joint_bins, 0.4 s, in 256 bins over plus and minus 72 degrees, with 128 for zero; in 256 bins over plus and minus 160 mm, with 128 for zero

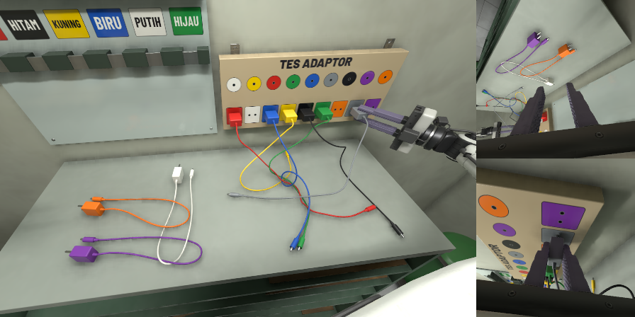R joints 9 62 5 45 -26 68 -9, 533 -611 159, 90 44 1, 1 0 -100, 23. L joints 75 84 -56 105 -62 74 144, 466 318 262, 38 -57 -73, 85 53 2, 40. Torso joints 376. Base. Head -22 43. Camera 146 -31 500, 68 -27 -68, -38 -93 0

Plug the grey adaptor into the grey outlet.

136 127 124 123 125 130 128 0 128 128 128 128 128 128 128 81 128 128 128 128 128 128
